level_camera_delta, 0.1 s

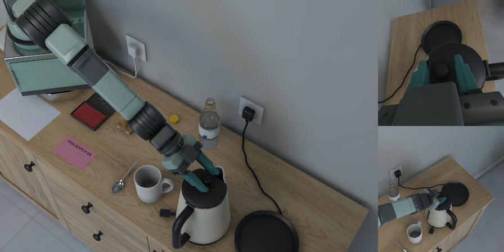R 43 1082 615, 67 65 -36, -53 9 -84, 45. Camera 1309, 0 81 59, 100 0 0

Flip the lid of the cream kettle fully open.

R500500500500500500493
